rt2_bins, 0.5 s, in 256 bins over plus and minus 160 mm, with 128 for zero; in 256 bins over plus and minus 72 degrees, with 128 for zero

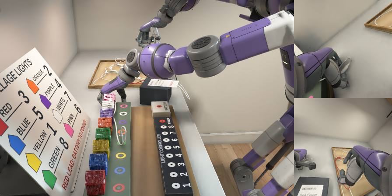R 500 -243 187, 10 14 -98, 81 -59 0, 12, tips 17 28 107, 18 66 107, 6 43 74, -10 40 66. L 644 -93 -5, 0 0 -100, -100 6 0, 18, tips 17 -24 106, 17 -70 107, 6 -43 74, -10 -41 66. Base. Camera 546 892 465, -3 -92 -40, -100 4 -1

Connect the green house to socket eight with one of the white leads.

0 128 128 128 128 128 128 223 128 128 128 128 128 128 128 128 128 128 128 128 128 128 128 128 128 128 230 128 124 128 129 135 128 128 128 128 128 128 128 128 128 128
